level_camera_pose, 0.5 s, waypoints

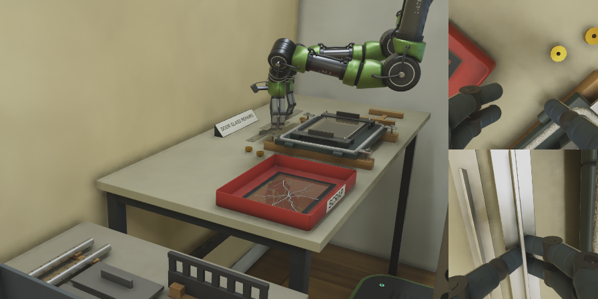R 238 503 1920, 9 99 -6, 85 -11 -52, 0, tips 0 -7 143, 12 7 145, -12 7 146. L 174 447 1597, 1 100 -7, -9 7 99, 39, tips 0 29 146, 12 -27 147, -12 -28 147. Base. Camera 578, 1 32 95, 100 -2 0
R559626730509599494585489448000t500500500i500500500m500500500 L544612649501600493491507599039t500500500i500500500m500500500 B500500500

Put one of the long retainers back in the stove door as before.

R581615714510599494585489448000t500528481i500475486m500475486
